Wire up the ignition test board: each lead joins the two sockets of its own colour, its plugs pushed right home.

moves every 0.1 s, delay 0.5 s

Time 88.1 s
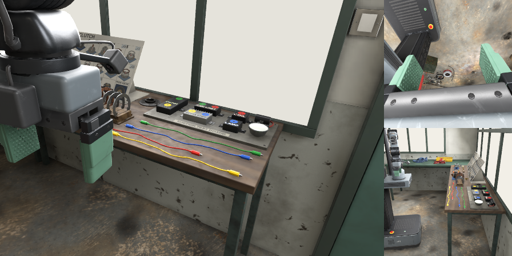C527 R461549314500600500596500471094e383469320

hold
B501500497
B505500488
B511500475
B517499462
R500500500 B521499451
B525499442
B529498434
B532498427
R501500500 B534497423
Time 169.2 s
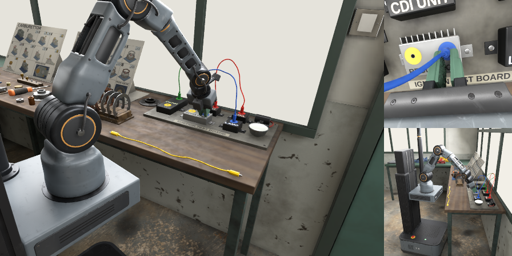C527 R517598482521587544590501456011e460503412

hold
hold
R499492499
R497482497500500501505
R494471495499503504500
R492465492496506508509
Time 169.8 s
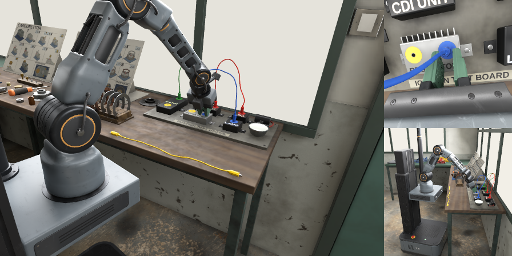C527 R517598482521587544590501456018e459503412

R488463490494508511500
R484465489494510513504
R480470488493511515500
R477475487493511515504
R474480487493510515500
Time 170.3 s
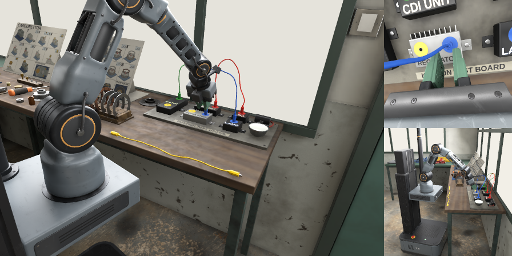C527 R515589480519588543588504453021e456500409

R471485486493510515504
R469490485493511516500
R467494484493511516500
R465498484493511515500
R464501485493510515500
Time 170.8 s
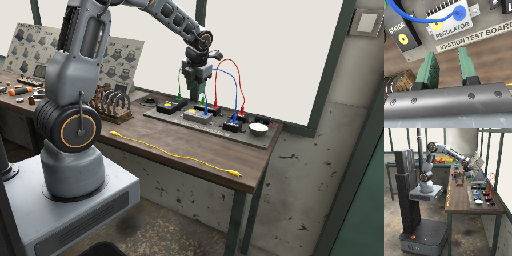C527 R505573474503595531575518437034e449496402

R463504484493510515500
R463507484493511516503
R463510484493511516500
R463512485493510515500
R463514485493510515500
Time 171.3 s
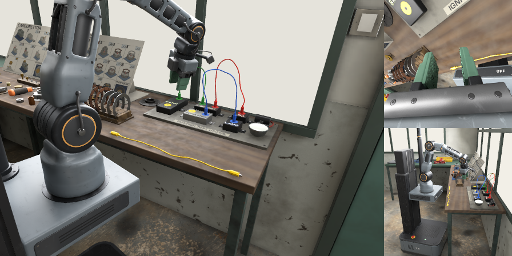C527 R487569467482596522555529421038e444494397

R464515485493511515500
R467516485493511515500
R468517486493510515500
R470518487493510515500
R472518488493511515500
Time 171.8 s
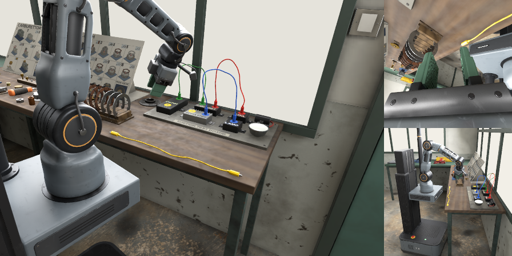C527 R467574460459590517530531410041e439493393

R474518489494511515500
R477518490494510515500
R480517492493510515500
R483515493493511514500
R488514494493511514500
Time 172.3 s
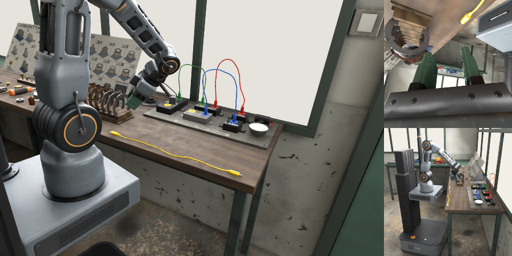C527 R450583453439577517503524403041e438492393

R492513495494510514500
R496510498495508512500
R498506499496506508500
R499503499498503504500
hold
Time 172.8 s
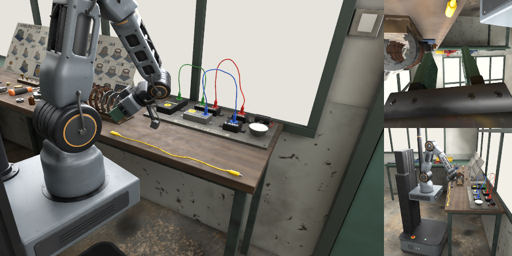C527 R439591449424561523479511403041e443494398

hold
hold
R500506501500500500487
R500514501
R500521501
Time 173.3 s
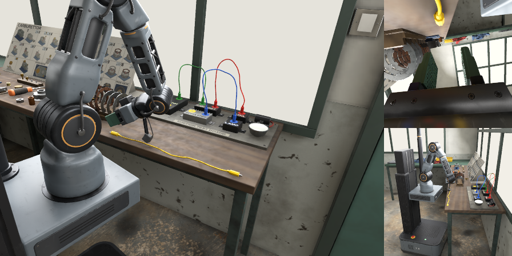C527 R437595448418549529467501406041e450497404

R500524500
R500520500
R500513500
R500507500
hold
hold
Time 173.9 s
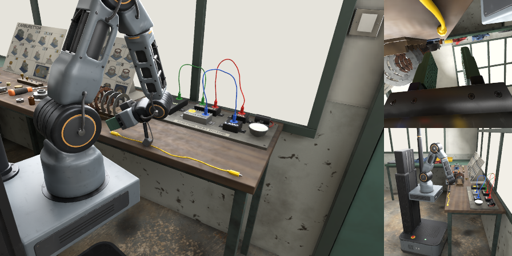C527 R437600448418549529467501405039e454499408

R500499499500500500472
hold
hold
hold
hold
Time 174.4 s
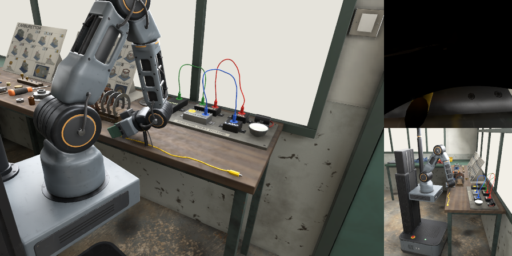C527 R437607448418549529467501405028e459503413

hold
hold
hold
R504496500501498497500
R508491500502496494500
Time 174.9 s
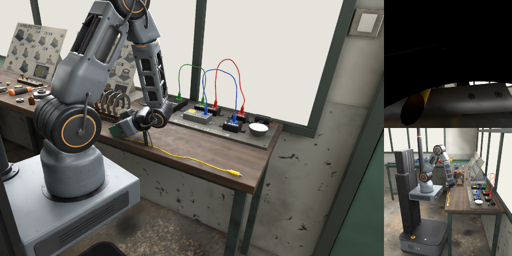C527 R437607448418549529467501405012e458503413

R511487502504493490500
R513484504506491488500
R514483507507489486500
R515483509507489485500
R516484513507489485500
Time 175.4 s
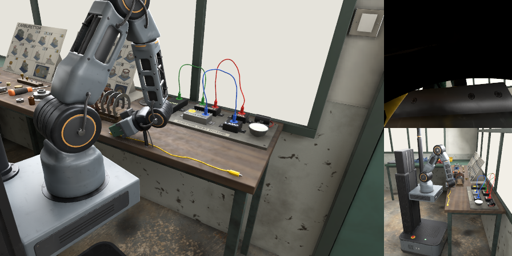C527 R437606448418550528468502405011e458502412

R516485516507489485500
R516486518507489485500
R516487520507489485500
R516488522507489485500
R516489524507489485500
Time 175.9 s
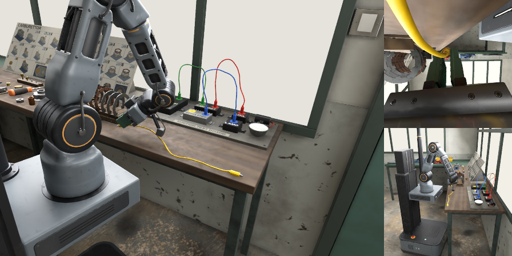C527 R444598450428566521486516402011e448496403

R516490525508490485500
R516491526508490485500
R516492527507489485500
R515493527507489485500
R515494527507489485500
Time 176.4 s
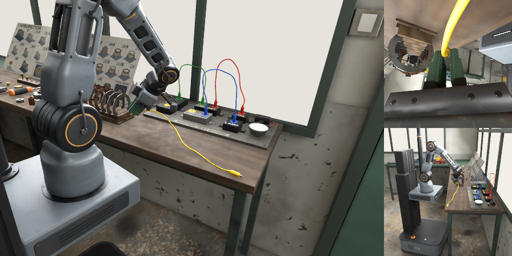C527 R453591460445582516512527405011e443494400

R514495527507489485500
R514496527507490485500
R513498526507490485500
R512499525508489485500
R512500525508489485500
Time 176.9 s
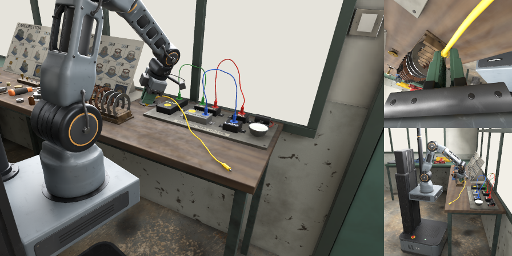C527 R462586473466592518539531413011e443495403

R511502523507489485500
R510503522507489485500
R508504520507489485500
R508506517507490485500
R506508514507490485500
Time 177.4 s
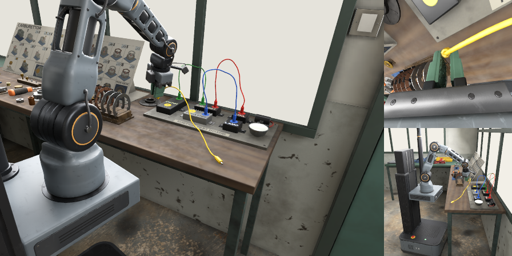C527 R470585487489596524563526427011e443496408

R505508512507490486500
R503507508506491488500
R502506505504493492500
R501503502503497496500
hold
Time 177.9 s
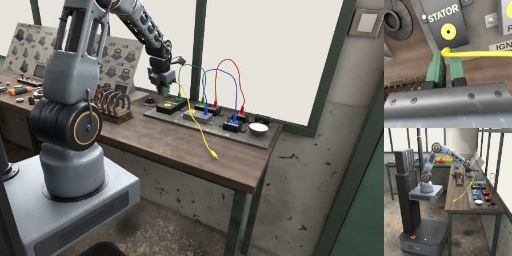C527 R475586498509593535582513444011e443498412

R500500500500500499500
hold
hold
R500504500
R500509500
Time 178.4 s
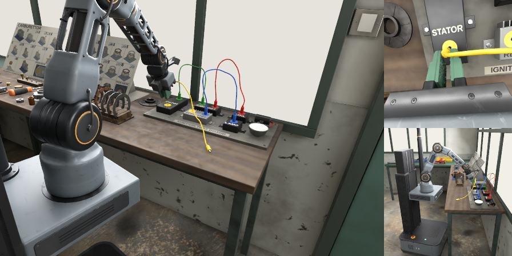C527 R477590502521587545590501456011e443499414

R500512500
R501512499
R501510499
R500507500
R500505500
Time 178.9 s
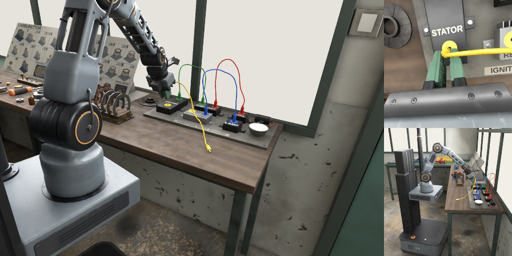C527 R477590502521587545590501456011e443499415

R500506500
R500508499
R499510499
R499512499
R499514499
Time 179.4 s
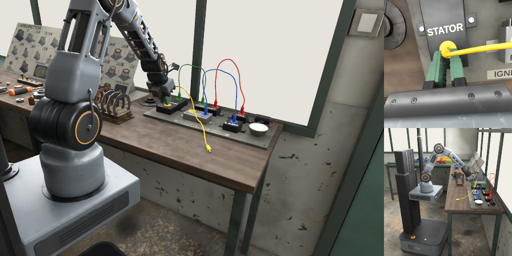C527 R477596502521587545590501456011e444500417

R499515499
R499516499
hold
R499514499
R499507499
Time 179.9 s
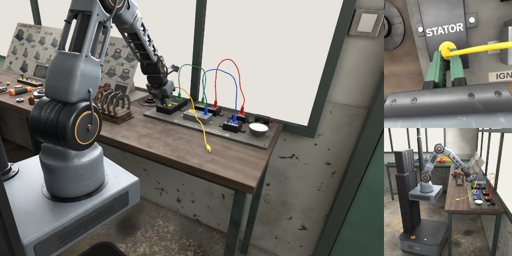C527 R478598502522586546590501456011e444501418

R499499499
R499498499
hold
R499498499
hold
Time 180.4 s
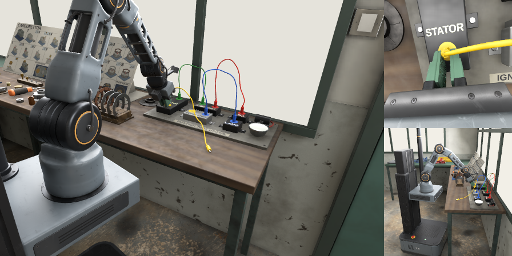C527 R478598502523585547590500456011e444501419

R499498499500500501510
R499498499500500501507
hold
hold
hold
hold
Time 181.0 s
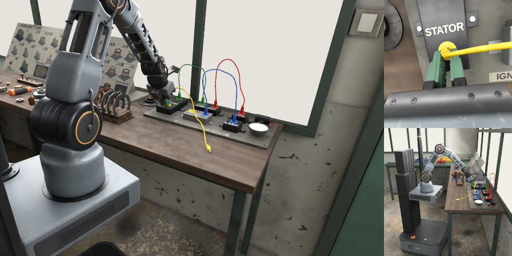C527 R478598502522587545590500456011e444501419

hold
hold
R498495494
R496489486499499499506
R495486476494498497500
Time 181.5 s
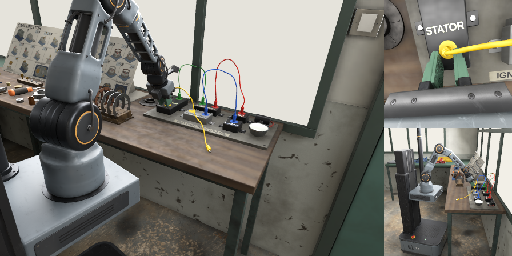C527 R477598501521587545590501456018e444501418

R496487469489496496511
R501489464485495496500
R506491461483494496508
R511495460481493495500
R515497460481493496505
R520499459481494497500
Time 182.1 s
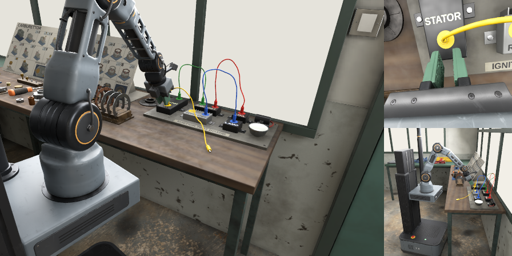C527 R476594496522588542590498457018e442498413

R524501458481494497500
R527503459481494498500
R529504460480494499500
R531505461480494499500
R532506463480494500503
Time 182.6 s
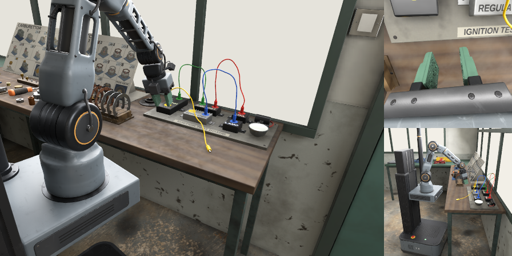C527 R478590476524595517594481471038e439495404

R532506465480495501500
R533506467480495501500
R532506469480496502500
R530506473481496502500
R528506477481496503500
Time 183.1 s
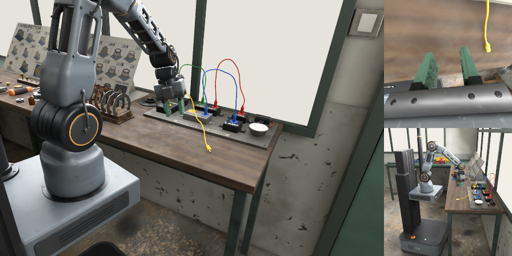C527 R491592454525596487596473489038e443495402

R526505481480497504500
R523504486480498505500
R519503490481498505500
R513501495482498505500
R509499500483499506500
